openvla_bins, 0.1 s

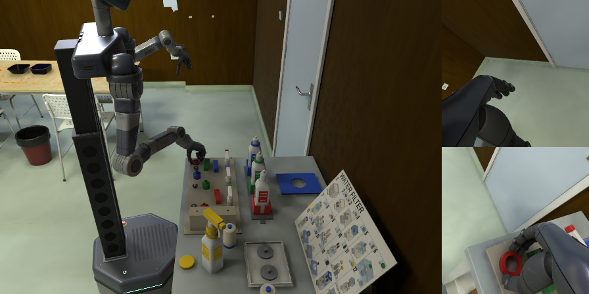R -128 68 1718, 0 85 53, 77 -34 54, 37, tips 15 20 124, 23 72 125, 6 72 125, -9 40 63, -21 39 56. L -219 -457 1994, 0 85 53, -59 43 -68, 96, tips 15 12 123, 21 -106 124, 4 -106 125, -13 -107 122, -28 -104 102. Base. Camera 986, 0 -85 -53

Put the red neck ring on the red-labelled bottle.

128 128 128 128 128 128 59 128 129 128 128 128 128 128 128 128 128 128 128 128 128 128 128 128 128 128 128 128 255 128 128 128 128 128 128 128 128 128 128 128 128 128 128 128 128 128 128
